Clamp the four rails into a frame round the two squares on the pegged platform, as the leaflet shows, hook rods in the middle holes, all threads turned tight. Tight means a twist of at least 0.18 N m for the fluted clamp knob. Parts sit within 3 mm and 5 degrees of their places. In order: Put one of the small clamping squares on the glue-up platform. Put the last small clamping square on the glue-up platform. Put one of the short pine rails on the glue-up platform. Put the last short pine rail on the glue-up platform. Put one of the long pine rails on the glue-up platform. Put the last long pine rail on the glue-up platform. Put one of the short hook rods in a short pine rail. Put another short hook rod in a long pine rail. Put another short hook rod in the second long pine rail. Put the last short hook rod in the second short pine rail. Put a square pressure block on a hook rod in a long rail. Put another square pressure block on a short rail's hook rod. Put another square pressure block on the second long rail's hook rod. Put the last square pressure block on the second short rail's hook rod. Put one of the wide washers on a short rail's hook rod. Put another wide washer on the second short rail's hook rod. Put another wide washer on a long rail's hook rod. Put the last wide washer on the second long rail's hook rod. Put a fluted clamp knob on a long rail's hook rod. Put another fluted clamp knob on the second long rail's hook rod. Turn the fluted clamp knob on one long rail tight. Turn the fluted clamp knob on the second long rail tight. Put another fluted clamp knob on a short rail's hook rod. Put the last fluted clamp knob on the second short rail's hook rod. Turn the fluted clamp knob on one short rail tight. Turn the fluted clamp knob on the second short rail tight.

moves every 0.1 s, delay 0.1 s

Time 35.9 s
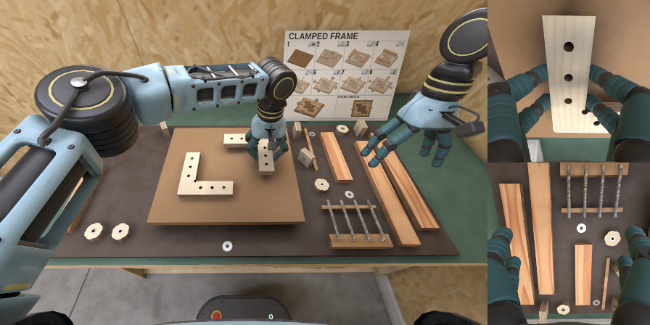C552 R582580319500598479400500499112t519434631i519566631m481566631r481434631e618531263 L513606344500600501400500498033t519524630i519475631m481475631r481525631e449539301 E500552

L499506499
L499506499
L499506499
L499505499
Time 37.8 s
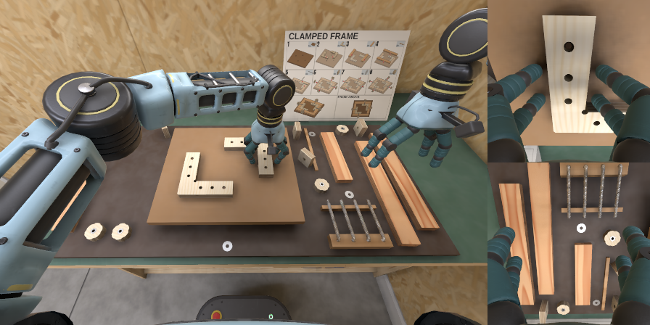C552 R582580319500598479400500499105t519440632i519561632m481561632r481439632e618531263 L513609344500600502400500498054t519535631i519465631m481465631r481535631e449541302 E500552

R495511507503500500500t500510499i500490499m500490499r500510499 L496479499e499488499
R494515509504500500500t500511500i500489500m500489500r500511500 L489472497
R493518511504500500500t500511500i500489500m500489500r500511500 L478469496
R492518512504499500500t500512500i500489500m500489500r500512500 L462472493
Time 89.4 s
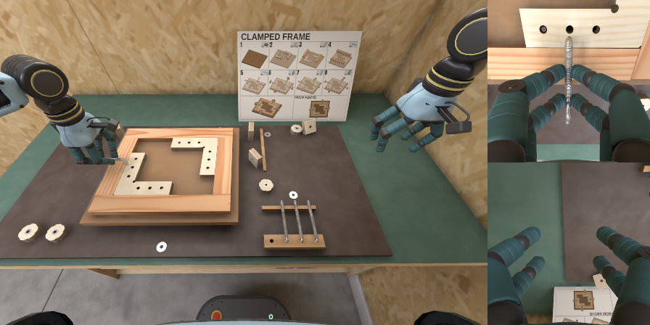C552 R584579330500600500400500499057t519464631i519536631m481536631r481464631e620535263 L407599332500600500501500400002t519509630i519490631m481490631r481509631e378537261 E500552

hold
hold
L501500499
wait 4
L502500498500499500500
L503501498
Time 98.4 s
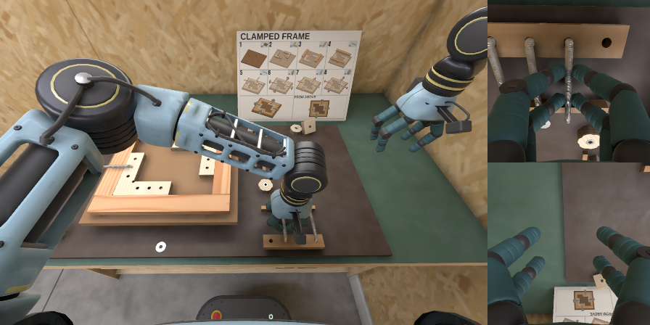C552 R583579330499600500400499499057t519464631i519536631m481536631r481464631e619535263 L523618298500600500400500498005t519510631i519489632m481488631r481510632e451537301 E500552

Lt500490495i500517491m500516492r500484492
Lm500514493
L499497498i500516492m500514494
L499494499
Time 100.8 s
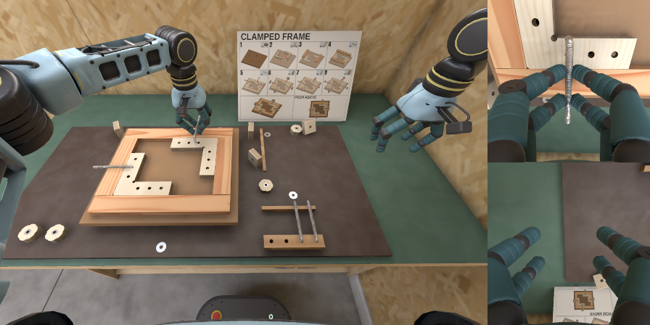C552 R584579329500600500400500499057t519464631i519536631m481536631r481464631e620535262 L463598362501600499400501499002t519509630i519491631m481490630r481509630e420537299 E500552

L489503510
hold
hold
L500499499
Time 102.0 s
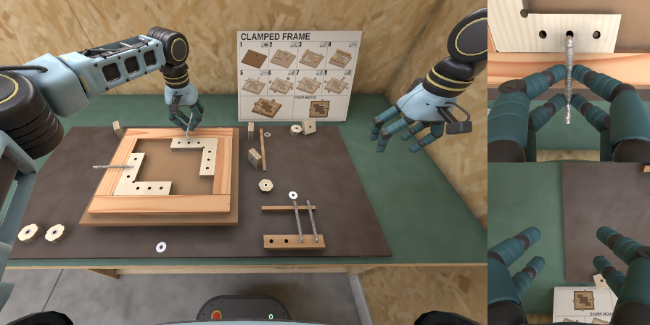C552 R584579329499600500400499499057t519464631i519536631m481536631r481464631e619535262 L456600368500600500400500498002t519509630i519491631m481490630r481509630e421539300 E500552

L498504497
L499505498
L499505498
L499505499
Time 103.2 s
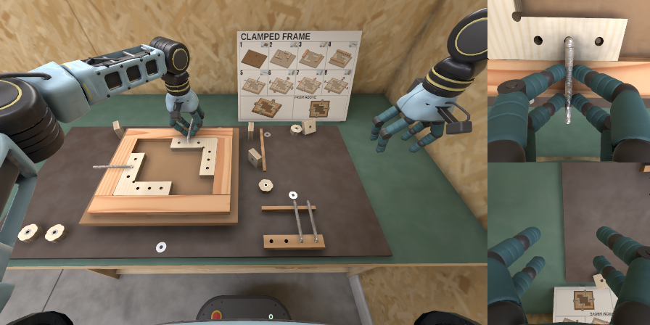C552 R584579329500600500400500499057t519464631i519536631m481536631r481464631e620535262 L456605367500600500400500498005t519511630i519489631m481489630r481510631e420541299 E500552

hold
Li500496500r500504500
Lt500502500m500498500
hold
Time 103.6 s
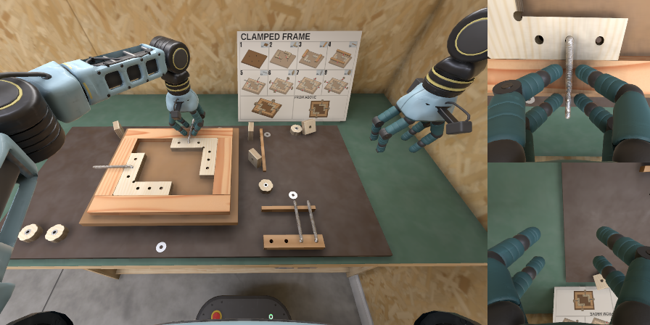C552 R584579329499600500400499499057t519464631i519536631m481536631r481464631e619535262 L456605367500600500400500498013t519514630i519485631m481486630r481514631e420541300 E500552

L499499498t500502500
Lt500501501m500499501
Li500499500r500501500
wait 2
L499497499
L500495498
L503489495e501492499
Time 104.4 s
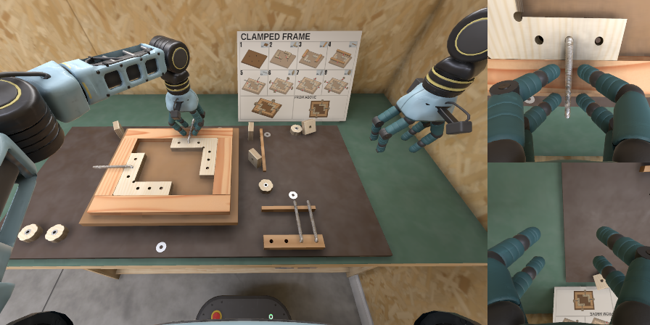C552 R584579329500600500400500499057t519464631i519536631m481536631r481464631e619535262 L456604367500600500400500498017t519516631i519483631m481484631r481516631e420541299 E500552

L508485490
L518484481
L529488472
L540494462
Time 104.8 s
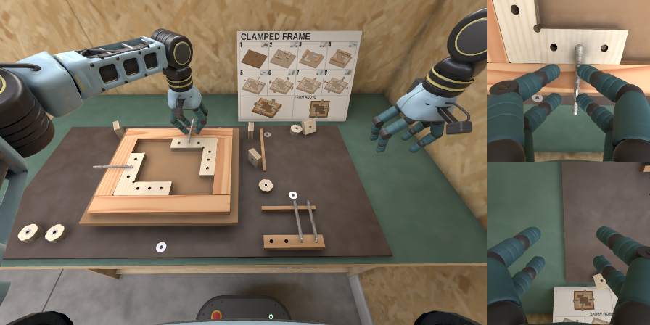C552 R584579329500600500400500499057t519464631i519536631m481536631r481464631e620535262 L460599363500600500400500498017t519516631i519483631m481484631r481516631e419537299 E500552

L548500455e503491499
L552504450
L554505449
L554505448
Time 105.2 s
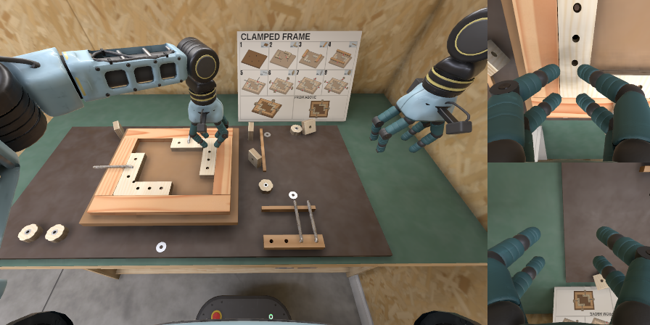C552 R584579330500600500400500499057t519464631i519536631m481536631r481464631e619535262 L477600348499600501400499498017t519516631i519483631m481484631r481516631e419534298 E500552

L554505449e524496505
L554506449e529495505
L554506449
L554506448500501499500
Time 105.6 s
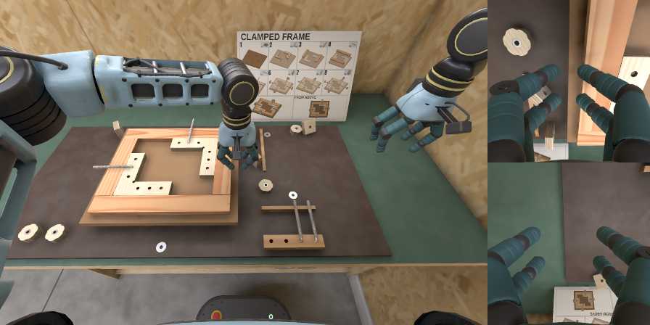C552 R584580330500600500400500499057t519464631i519536631m481536631r481464631e619535262 L497602331499600501400499497017t519516631i519483631m481484631r481516631e427532300 E500552

L554506448
L554506448e545500500
L553506450
L549505454
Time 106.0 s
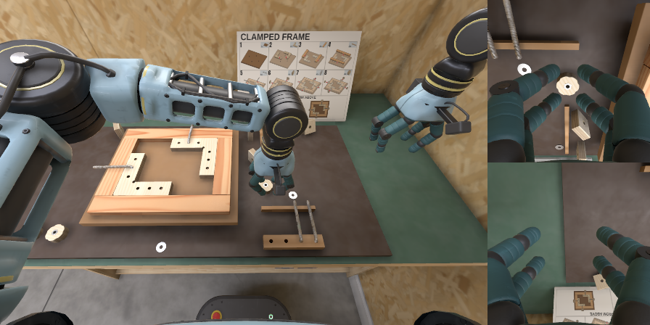C552 R583579330500600500400500499057t519464631i519536631m481536631r481464631e619535262 L516604313499600501400499498017t519516631i519483631m481484631r481516631e440532301 E500552

L543504459
L531503469
L520502479
L510501489
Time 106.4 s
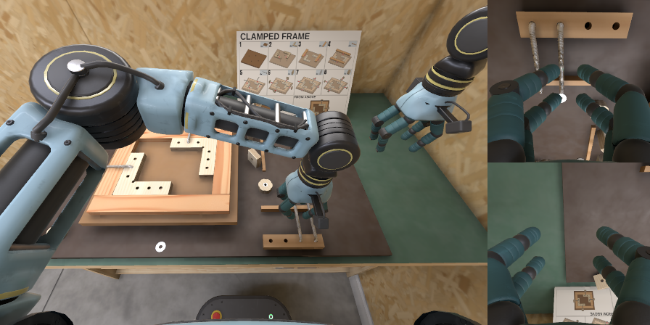C552 R583579330499600500400499499057t519464631i519536631m481536631r481464631e619535263 L530605300499600501400499498017t519516631i519483631m481484631r481516631e455532299 E500552

hold
hold
L499499499500500500500
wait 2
L499503499
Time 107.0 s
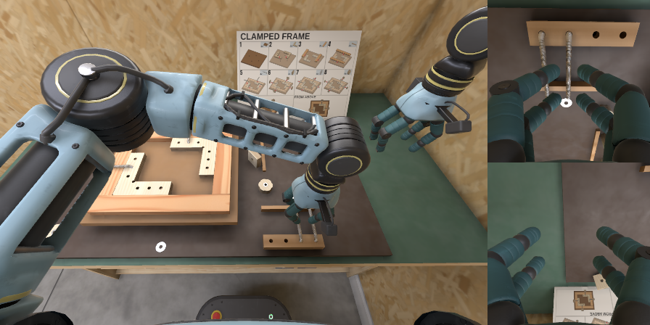C552 R583579330500600500400500499057t519464631i519536631m481536631r481464631e619535263 L532605298500600500400500498017t519516631i519483631m481484631r481516631e458533299 E500552

L499508499
L498517499
L498524499e504510501
L498526499e504512501
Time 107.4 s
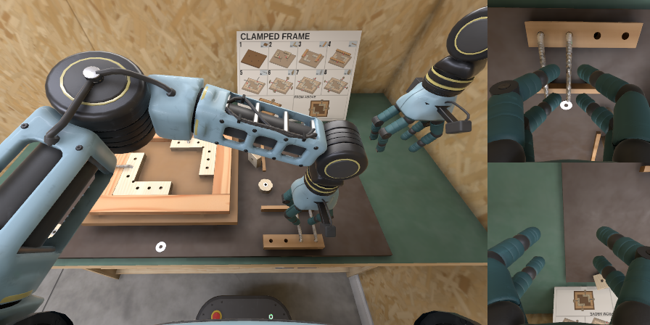C552 R583579330499600500400499499057t519464631i519536631m481536631r481464631e619535263 L532608299500600500400500498017t519516631i519483631m481484631r481516631e458534299 E500552

L499524499e504509500
L499517499
L499510499
L499504499
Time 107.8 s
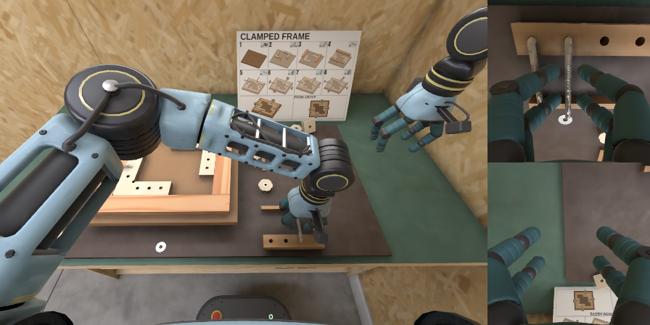C552 R583579330499600500400499499057t519464631i519536631m481536631r481464631e619535263 L532617299500600500400500498017t519516631i519483631m481484631r481516631e460538299 E500552

hold
hold
hold
Lt500495500i500505500m500506500r500496500
hold
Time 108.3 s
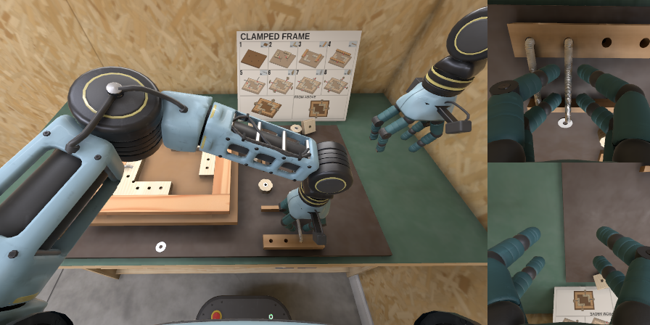C552 R583579330499600500400499499057t519464631i519536631m481536631r481464631e619535263 L532618299500600500400500498017t519516631i519483631m481484631r481516631e460538299 E500552

Lt500495500
Lt500495500i500505500m500506500r500496500
Lt500495500i500505500m500506500r500496500
Lt500499499i500505500r500496500
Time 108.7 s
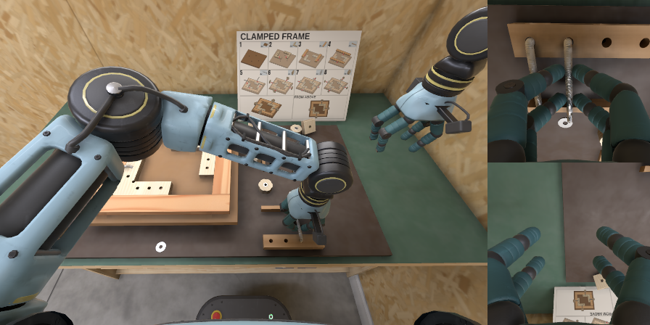C552 R583579330499600500400499499057t519464631i519536631m481536631r481464631e619535263 L532618299500600500400500498006t519510632i519489631m481490632r481512631e460538299 E500552

Lt500497499i500503499m500504498r500497499
Lt500493496i500509495m500510494r500491496
Lt500488495i500515492m500516491r500486493
Li500516492m500516492r500485493
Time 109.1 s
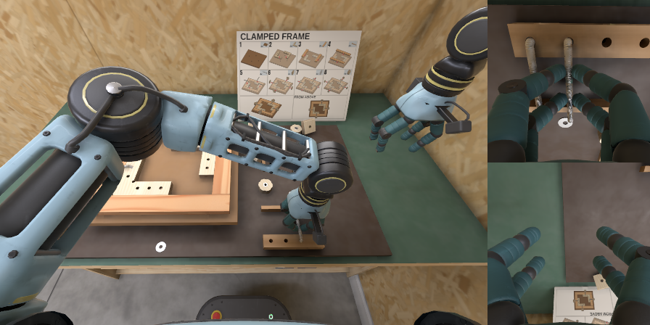C552 R583579330499600500400499499057t519464631i519536631m481536631r481464631e619535263 L532618299500600500400500498003t519510631i519490631m481492631r481511631e460538299 E500552

L499498499i500515493
L499496499
L499490499
L499482499
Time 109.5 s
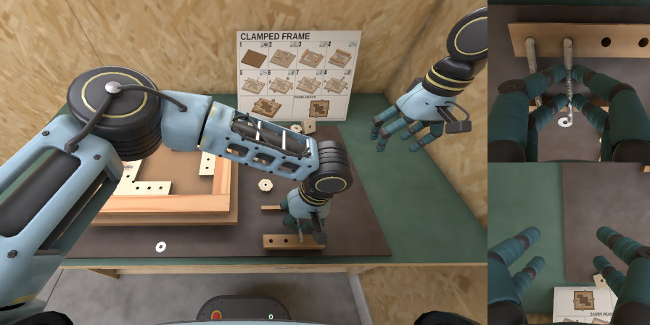C552 R583579330499600500400499499057t519464631i519536631m481536631r481464631e619535263 L532618299500600500400500498002t519509631i519490631m481492631r481511630e460538299 E500552

L496472499499498500500
L492464499499494500500
L484463500500487500500
L475468500500477500500e475476500
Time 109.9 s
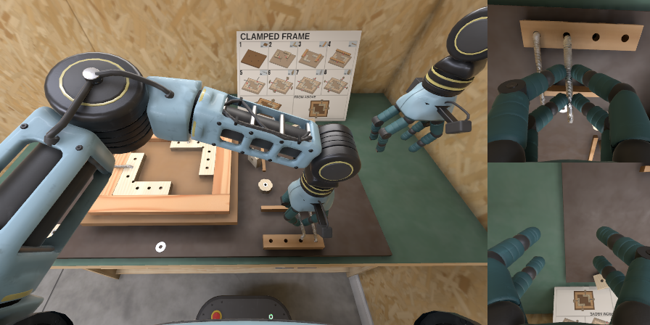C552 R583579330499600500400499499057t519464631i519536631m481536631r481464631e619535263 L531607298500600500400500494002t519509631i519490631m481492631r481511630e457534299 E500552

L465474501500468500500
L457480501500460500500
L452485501500456500500
L450488502499454500500
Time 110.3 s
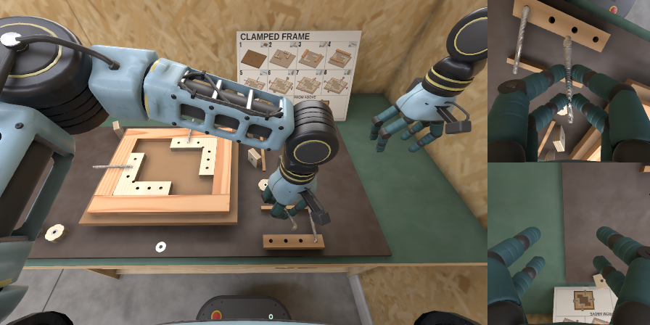C552 R583579330499600500400499499057t519464631i519536631m481536631r481464631e619535263 L519599299501600500410501456002t519509631i519490631m481492631r481511630e446526299 E500552

L450490502499453501500e456484492
L450492501499453501500e457483488
L450493501499453501500e457484485
L450494501500453501500
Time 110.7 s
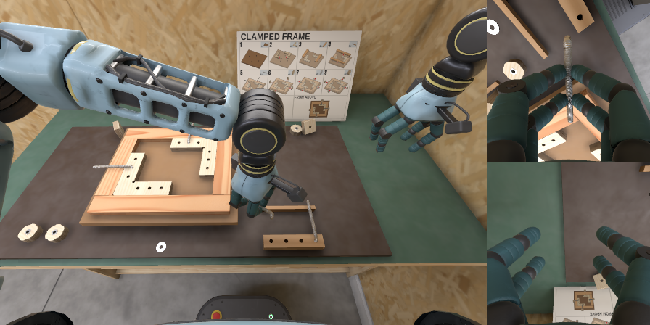C552 R583579330499600500400499499057t519464631i519536631m481536631r481464631e619535262 L504595300501600500442500418002t519509631i519490631m481492631r481511630e429520296 E500552

L450496501500453501500
L450497501500453501500
L450499501499453500500
L450500502499453500500e459498475
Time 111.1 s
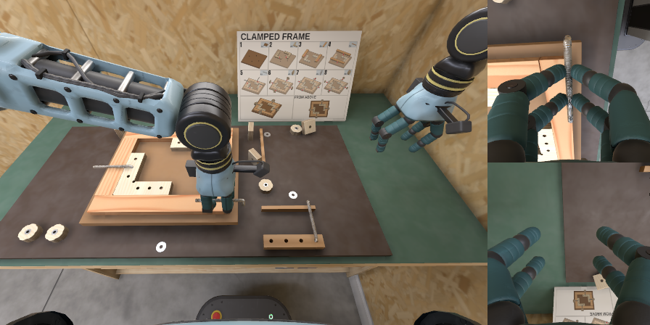C552 R584579330499600500400499499057t519464631i519536631m481536631r481464631e619535263 L484594300501600500503500400002t519509631i519490631m481492631r481511630e413516290 E500552

L450502502499453501500e461499473
L450503501499453501500e462502471
L450504501500453501500e463507470
L450505501500453501500
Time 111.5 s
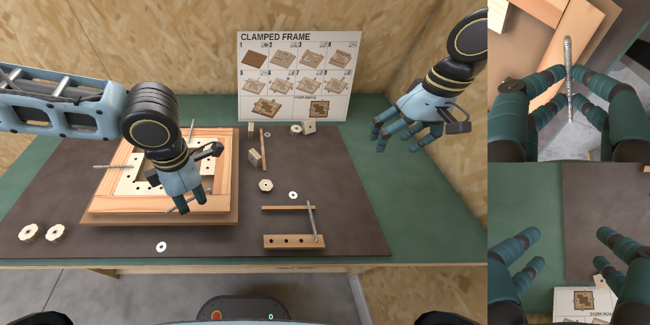C552 R584580330499600500400499499057t519464631i519536631m481536631r481464631e619535263 L467594301501600500557499418002t519509631i519490631m481492631r481511630e399517280 E500552

L450507501500453501500e462524469
L450509501499453501500e462536469
L453509501499456501500e467537469
L457510501499460501500e474535471
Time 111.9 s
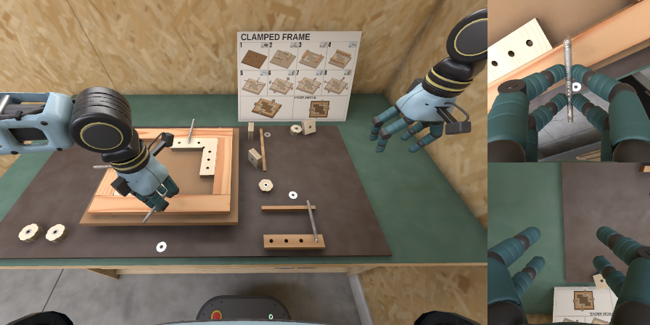C552 R584580330499600500400499499057t519464631i519536631m481536631r481464631e620535263 L450597302502600500592498461002t519509631i519490631m481492631r481511630e384524268 E500552

L465508500500468501500e482527475
L475506500500477502500e488518483
L485504499500486502500
L493502499500493501500
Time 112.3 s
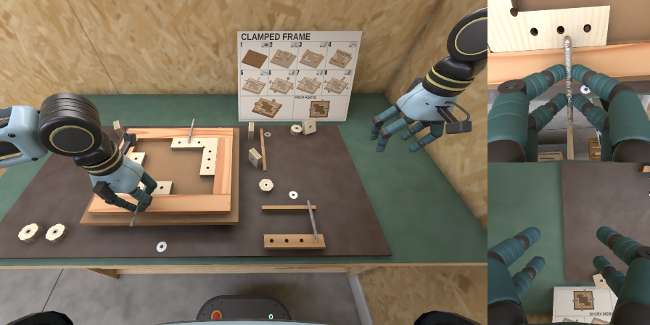C552 R584579330500600500400500499057t519464631i519536631m481536631r481464631e620535263 L439599302501600500600499497002t519509631i519490631m481492631r481511630e377535258 E500552

hold
Lr500485493
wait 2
L500500500
L500500502500502501500
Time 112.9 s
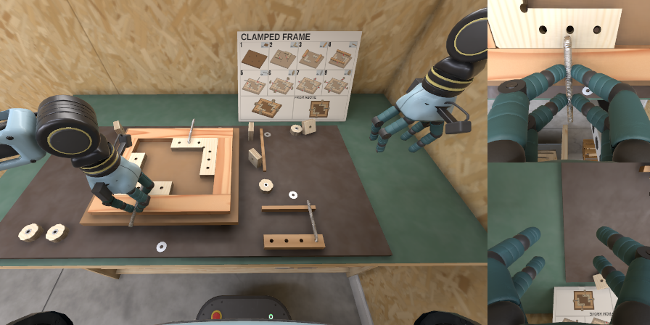C552 R584579330500600500400500499057t519464631i519536631m481536631r481464631e620535263 L438600302501600500600499501002t519509631i519490631m481492631r481510630e376536257 E500552

L500501504500503501500
L500501504500504501500
L500502503
L500502502
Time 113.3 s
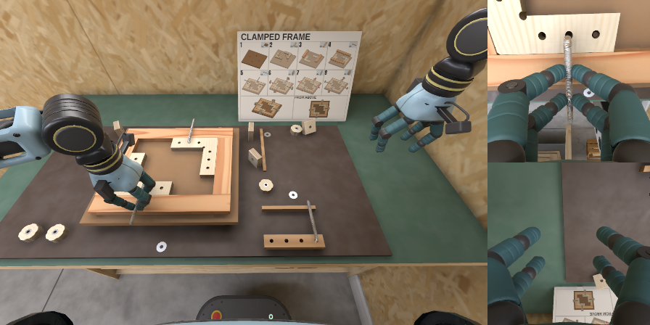C552 R584579330500600500400500499057t519464631i519536631m481536631r481464631e620535263 L438600304500600499600500497002t519509631i519490631m481492631r481510630e377535259 E500552

L500503500
L500504499
L500505499
L500506499
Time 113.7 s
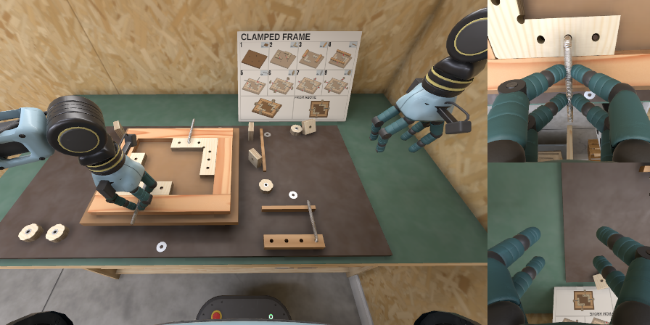C552 R584579330500600500400500499057t519464631i519536631m481536631r481464631e620535263 L438602304499600499600501497002t519509631i519490631m481492631r481510630e377535259 E500552

L499506499
L499506499
L500506499
L500505499e500506502
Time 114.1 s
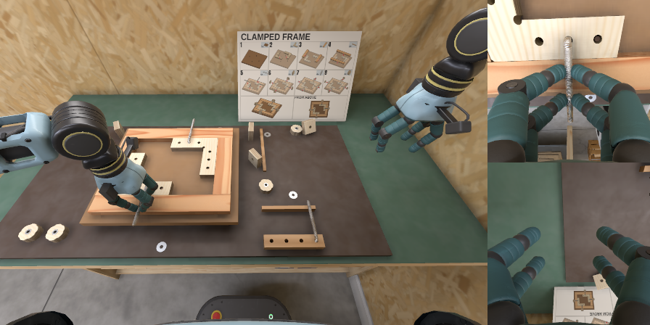C552 R584579330500600500400500499057t519464631i519536631m481536631r481464631e620535263 L438604304500600499600500497002t519509631i519490631m481492631r481510630e377536260 E500552

L500503499t500495498i500508497m500508497r500492497
L499500499t500501500i500501500m500499500r500499500
Lt500502500i500498500m500498500r500502500
L500498499t500504500i500496500m500496500r500504500
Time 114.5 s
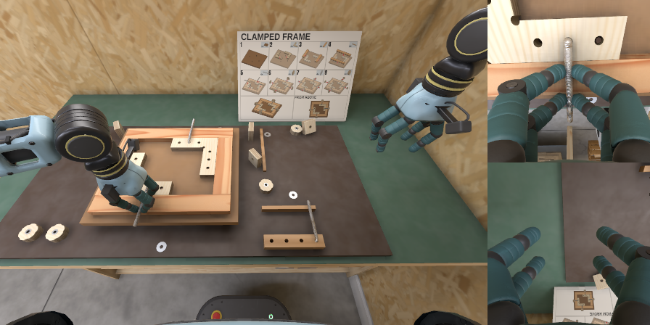C552 R584579330500600500400500499057t519464631i519536631m481536631r481464631e620535263 L438605304499600499600501497004t519510631i519490631m481491631r481511631e377538260 E500552

Lt500506500i500494500m500493500r500507500
Lm500494500
Lr500502500
hold
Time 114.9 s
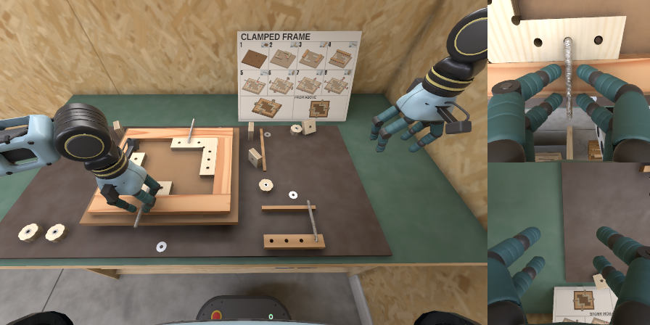C552 R584579330500600500400500499057t519464631i519536631m481536631r481464631e620535263 L438605304499600499600501497016t519516631i519484631m481484631r481517631e377538260 E500552

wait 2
R496502496t500512500i500488500m500488500r500512500 L500498499500501500500
R491505492 L499495499500502500500
R481511485t500512500i500488500m500488500r500512500 L497491501500508500500
R472516479t500511500i500488500m500488500r500511500 L495488503500515500500
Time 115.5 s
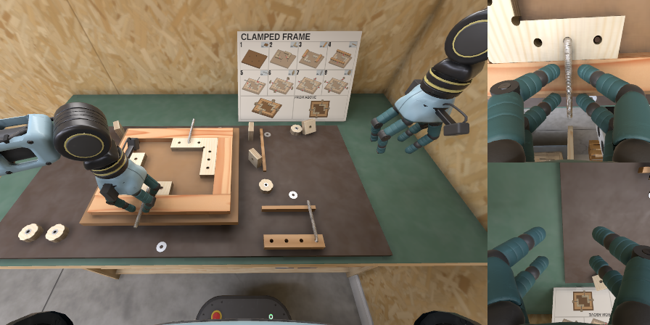C552 R583580329500600500400500499047t519469631i519532631m481532631r481468631e620535262 L438604304499600499600501496017t519517631i519483631m481483631r481516631e377537260 E500552

R462522472t500502499i500496499m500495499r500504499 L492486506500526500500
R456526468t500510497i500483495m500483495r500517495 L490485509500535500500
R453528465t500504500i500496500m500496500r500504500 L487486511500542500500
R452529464t500502501 L486487512500546500500
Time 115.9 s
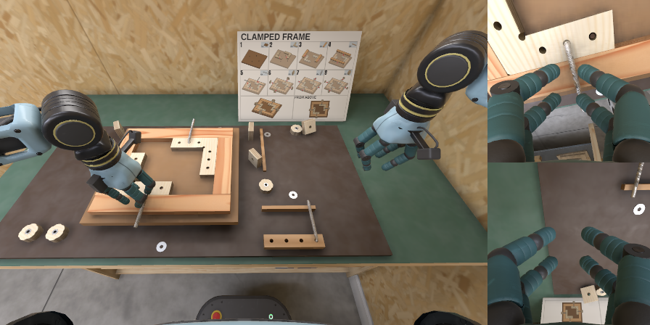C552 R571587320500600500400500499023t519480630i519519630m481519630r481481630e620537262 L435599306499600499595500469017t519517631i519483631m481483631r481516631e376537259 E500552

R451529464t500497502i500502502m500502502r500497502e492498516 L486488512500548500500
R452529464t500508497i500486495m500486495r500514495e488496521 L486488512500549500500
R456526467t500499500i500501500m500501500r500499500 L486488512500549500500
R462523471t500507498i500491497m500491497r500509497 L486488512500549500500e501496500
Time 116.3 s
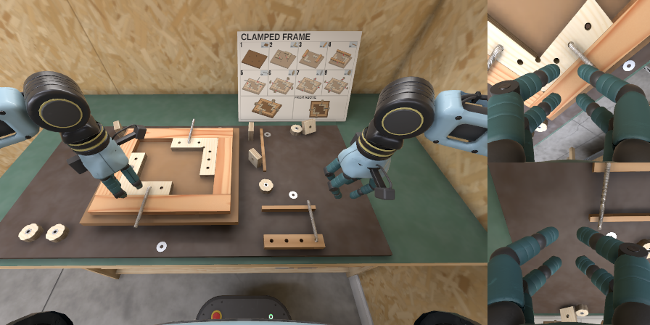C552 R554598308501600501400501499015t519483630i519514630m481514630r481485630e618537267 L430595311500600500563500422017t519517631i519483631m481483631r481516631e376538258 E500552

R472517478500499501500t500497502i500507503m500507503r500493503 L486487512500549500500e501495500
R482511485m500506502 L486487512500549500500
R491505492 L487487513500549500500
R496502496 L487488513500549500500
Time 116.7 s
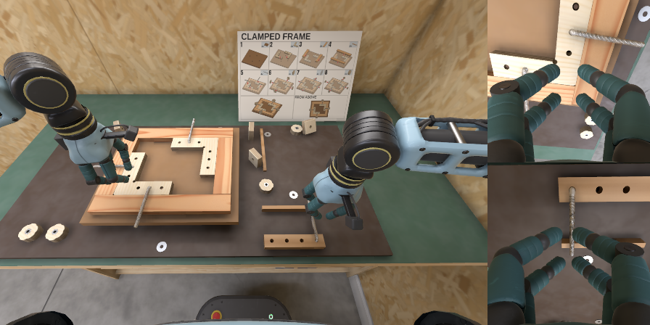C552 R543604300500600501400500498012t519485630i519513630m481513630r481487630e614536274 L425590316500600500507500400017t519517631i519483631m481483631r481516631e376536257 E500552

L487488512500549500500
L486487512500548500500
L486488512500548500500e502495503
L486488512500549500500e502494503
